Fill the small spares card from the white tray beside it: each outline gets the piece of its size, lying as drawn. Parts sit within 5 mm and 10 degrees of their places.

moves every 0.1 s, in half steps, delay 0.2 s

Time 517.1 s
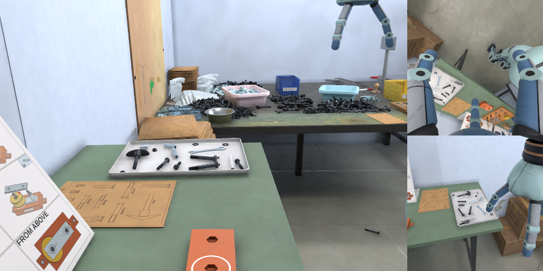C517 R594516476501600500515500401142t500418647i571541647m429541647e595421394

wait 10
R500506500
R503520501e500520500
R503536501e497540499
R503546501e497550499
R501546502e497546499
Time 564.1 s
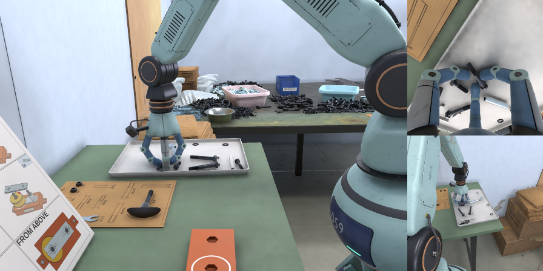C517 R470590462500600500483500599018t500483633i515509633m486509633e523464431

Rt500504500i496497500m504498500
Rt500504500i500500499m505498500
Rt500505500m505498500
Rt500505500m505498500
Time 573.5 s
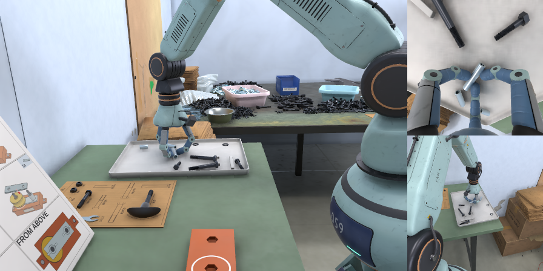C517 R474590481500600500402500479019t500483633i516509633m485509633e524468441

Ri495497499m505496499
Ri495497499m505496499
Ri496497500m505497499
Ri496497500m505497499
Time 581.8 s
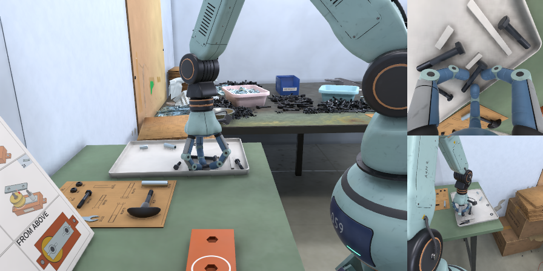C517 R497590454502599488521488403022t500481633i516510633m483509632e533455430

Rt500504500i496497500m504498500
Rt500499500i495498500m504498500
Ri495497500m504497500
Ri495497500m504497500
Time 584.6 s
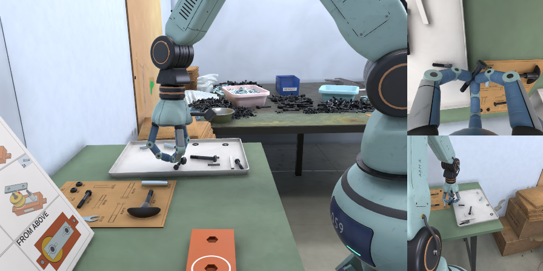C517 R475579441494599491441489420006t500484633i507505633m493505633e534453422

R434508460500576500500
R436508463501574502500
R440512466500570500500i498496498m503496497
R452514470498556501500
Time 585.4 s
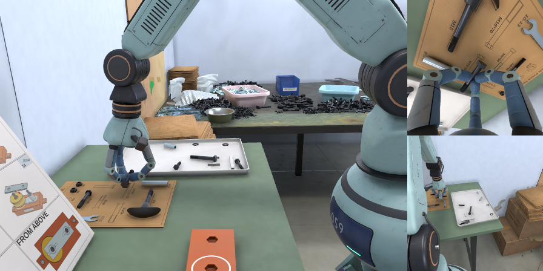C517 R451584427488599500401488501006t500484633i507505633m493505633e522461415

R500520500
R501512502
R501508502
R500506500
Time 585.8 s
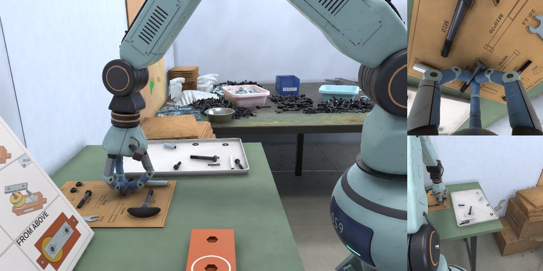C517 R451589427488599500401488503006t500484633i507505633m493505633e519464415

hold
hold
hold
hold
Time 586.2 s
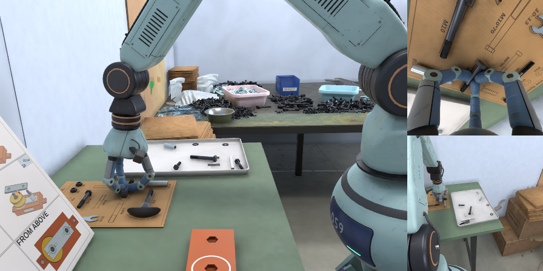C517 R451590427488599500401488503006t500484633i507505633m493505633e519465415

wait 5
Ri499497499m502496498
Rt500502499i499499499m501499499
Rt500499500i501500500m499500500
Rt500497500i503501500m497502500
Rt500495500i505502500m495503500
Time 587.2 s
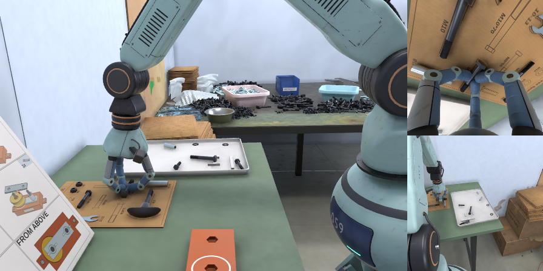C517 R451590427488599500401488503006t500484633i507505633m493505633e519465415

Rt500491500i513506500m488506500
Rt500494500m491505500
Rt500500499i507504500m494503500
Rt500503500
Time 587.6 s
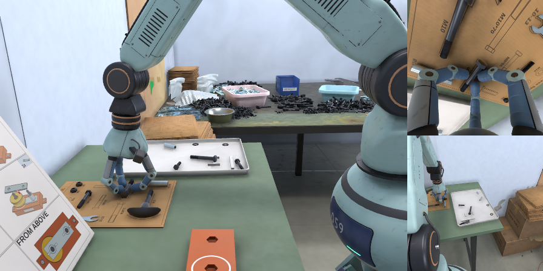C517 R451590427488599500401488503022t500477633i514508633m485509633e519465415

Rt500503500
hold
Ri499500500
hold
hold
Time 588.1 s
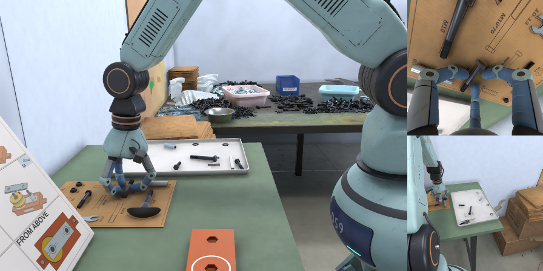C517 R451590427488599500401488503027t500479633i518511633m482511633e519465415

R500494500
R500486500
R500476500
R501470502
R506466510502506499500
R516468523502512496500
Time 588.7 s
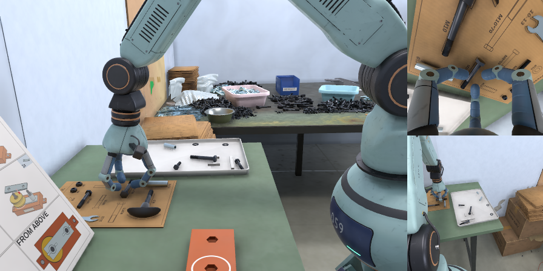C517 R451588427488599500401488503026t500479633i518511633m482511633e520463415

R529472545504522495500
R543480568507532491500
R552488583507540489500
R556494590506544487500
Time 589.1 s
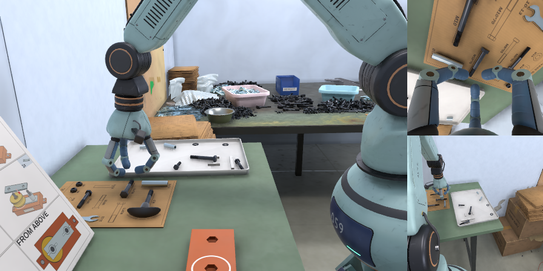C517 R454580433490599503401490512026t500479633i518511633m482511633e524459416

R558498594506546487500
R557502592505544485500
R557504592502544485500
R555506593502544485500
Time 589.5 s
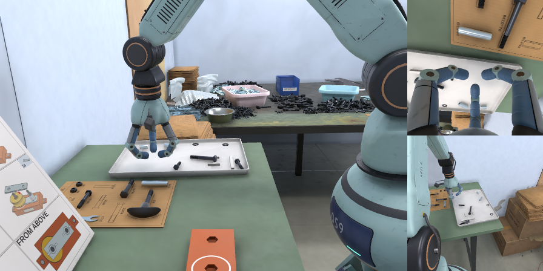C517 R467578452500600509409497542026t500479633i518511633m482511633e527458422

R555506593504544486500
R555508593501544486500
R556510595499544487500
R555510593499544487500
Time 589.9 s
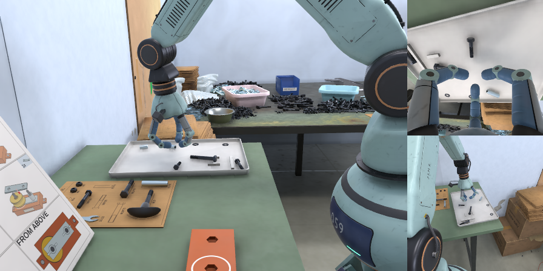C517 R479579472514599508429504570026t500479633i518511633m482511633e527460432

R552508588497542488500
R547508579497538488500
R534506557497526490500
R519504533500514496500
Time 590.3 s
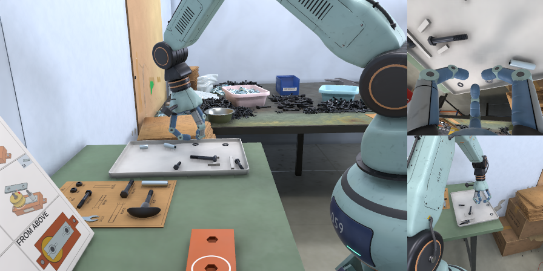C517 R492581493525597499456512589026t500479633i518511633m482511633e527467445

R510502513501506497500
hold
hold
R498500501
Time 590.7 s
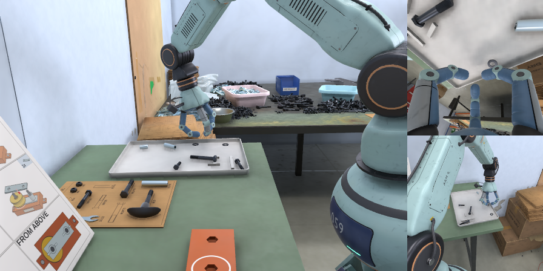C517 R497582501529596494470515594026t500479633i518511633m482511633e527471452

hold
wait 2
R500506500t500492500i507503500m493504500
R500510500
R500512500
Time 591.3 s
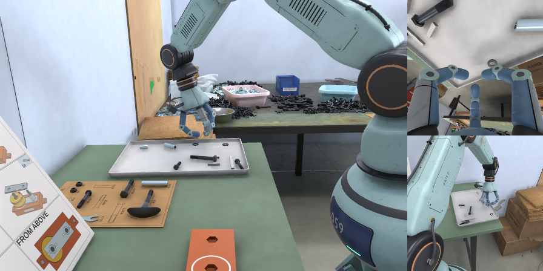C517 R497582501529596494470515594027t500479633i518511633m482511633e527471452

R497514499
R497518499
R498520501
R500516500
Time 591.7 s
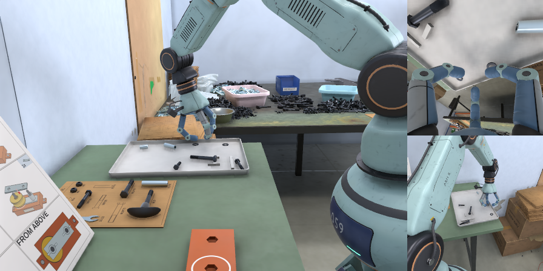C517 R497585501529595494470515594041t500471633i525514633m475514633e526473453

R500512500
hold
R499502498i501501500
R499502491
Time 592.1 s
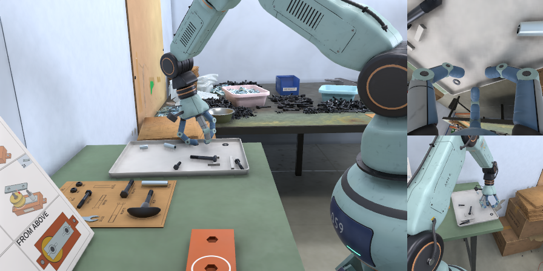C517 R497588501529596494470515594042t500471633i524514632m475515633e525474454

R501502483
R500500477
R499500475
R498500478i502501501
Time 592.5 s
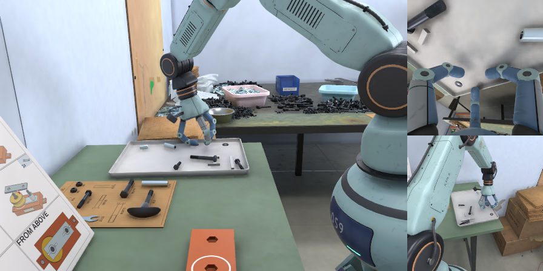C517 R497588499529596494470515594042t500471633i524514632m475515633e525474453

R501502483
R501502490i502500501
R500500496
R500494500
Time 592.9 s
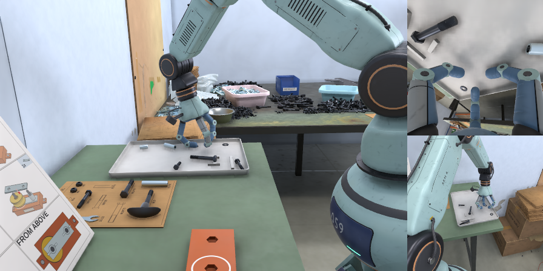C517 R497588494529596495470515594042t500471633i524515632m475515633e525472450

R498486501501502502500
R493478504502510508500
R489474509504518514500i499500500
R481484516508532525500
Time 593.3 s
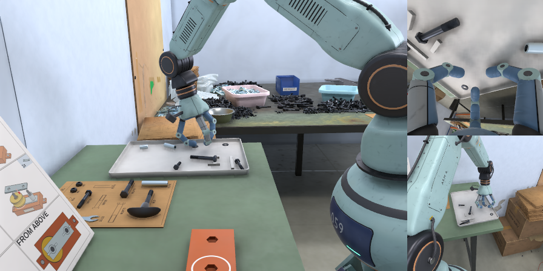C517 R496586494527596495471514595043t500471633i526515633m475515633e526471449

R473494518513544534500
R479498515513536530500
R486498511509524520500
R491500505504512511500
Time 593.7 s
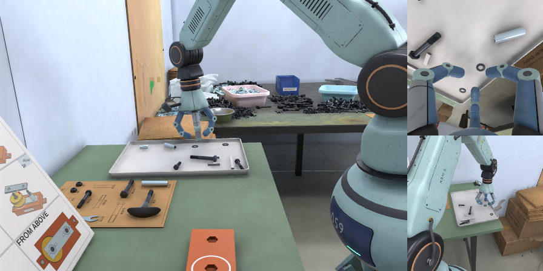C517 R491583497507600497494503600042t500471633i525515633m475515633e531465448

R497500502502504503500
hold
hold
hold
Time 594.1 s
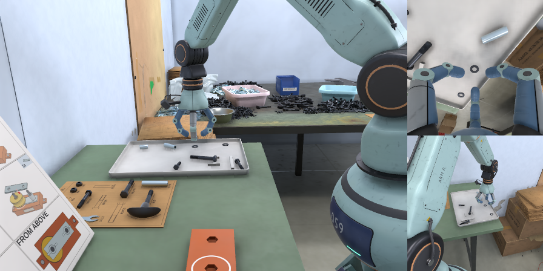C517 R490583499500600500502500600042t500471633i525515633m475515633e532463448

hold
R499514498t500506500i495497500m505497500
R501528497
R501532497
R499528498t500503500i496498500m504498500
R499520498t500502500
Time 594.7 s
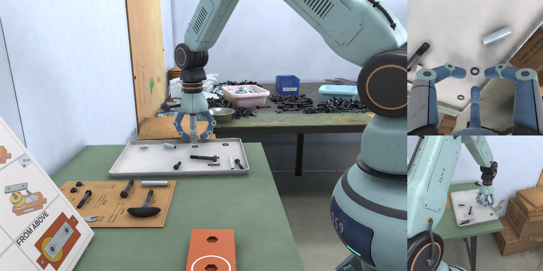C517 R490586498500600500502500600035t500475633i522513633m478513633e531465448

R500512500t500499499i498499499m502499499
Rt500502498i495497497m505497497
R500504500t500500499i499499499m501499499
Rt500502500i497498499m503498499
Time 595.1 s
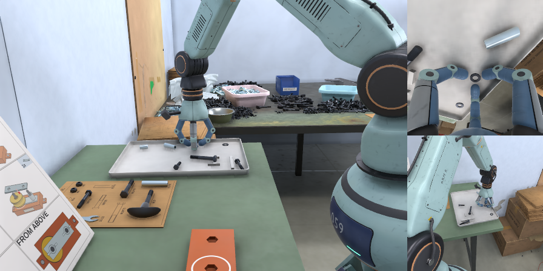C517 R490591498500600500502500600028t500478632i518511632m481511632e530467450

Rt500502500i497498499m503498499
hold
Rt500500502i503502502m497502502
Rt500499502
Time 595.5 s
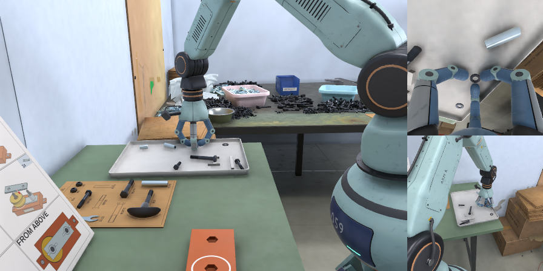C517 R490591498500600500502500600021t500479631i515509631m485509631e530467450

hold
Rt500504501i497498501m503498501
Rt500505501
hold
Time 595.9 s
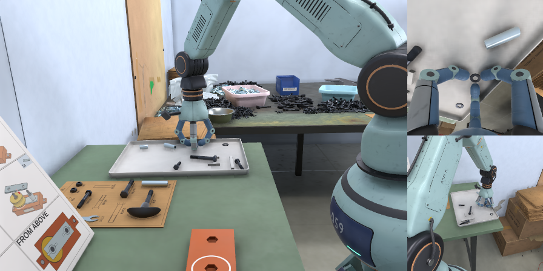C517 R490591498500600500502500600023t500480632i517510632m483510632e530467450

Rt500504500i496498500m504498500
Rt500504500i496498500m504498500
Rt500499500i499500500m501500500
Rt500501498i497498497m503498497
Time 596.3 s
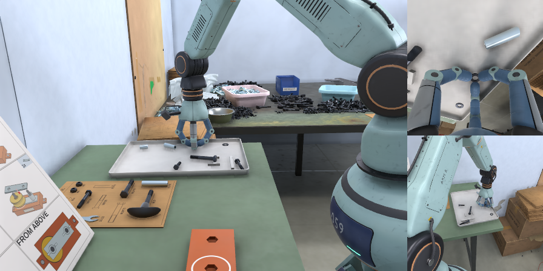C517 R490591498500600500502500600014t500485632i513508632m487508632e530467450

Rt500502497i495497496m505497496
Ri496498497m504498497
hold
hold
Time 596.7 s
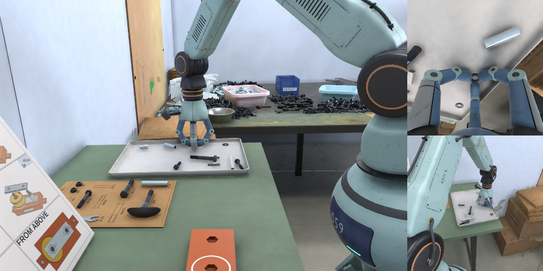C517 R490591498500600500502500600014t500485632i513507632m487507632e530467450

R500496500
R500488500
R500478500
R499470498
R492466491500498500500
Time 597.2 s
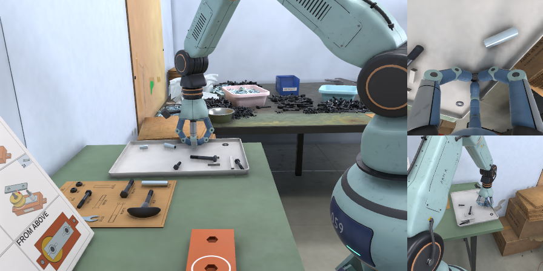C517 R490589498500600500502500600014t500485632i513507632m487507632e530466449

R482466478500496500500
R462472455500492500500
R442480434499488498500
R430488421499484498500
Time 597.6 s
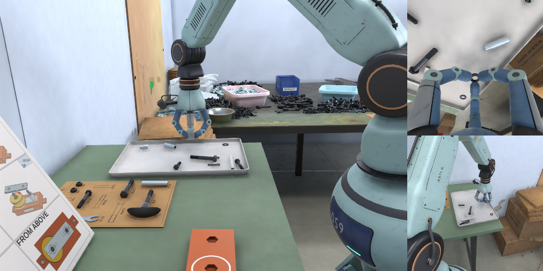C517 R488583496500600501501499600014t500485632i513507632m487507632e532463446

R427496416498484501500
R424498415498482501500
R425500412498482501500
R425500412498484501500
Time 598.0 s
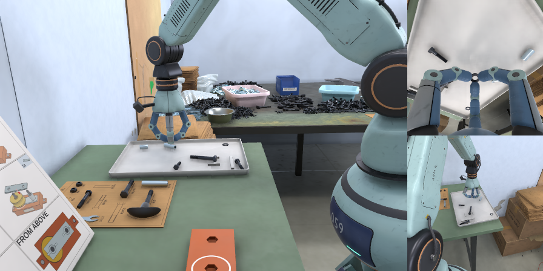C517 R471580477500600500488500599014t500485632i513507632m487507632e527462437

R424500415500484500500
R424502415500484500500
R426506414498484501500
R426506414498484501500
